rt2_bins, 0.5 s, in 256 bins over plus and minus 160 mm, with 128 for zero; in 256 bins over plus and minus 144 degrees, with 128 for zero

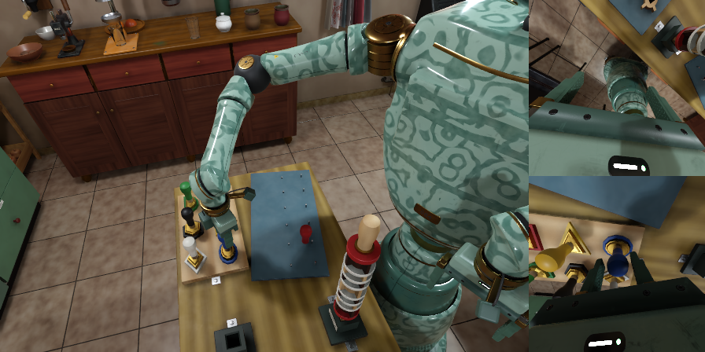R 491 -336 101, -1 0 -100, 12 99 0, 46. L 282 157 220, 4 0 -100, 0 -100 0, 110. Base. Camera 687 140 810, -42 -58 -70, -78 63 -6

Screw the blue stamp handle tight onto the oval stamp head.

0 128 128 127 128 128 138 255 128 128 128 128 128 128 0 128 128 128
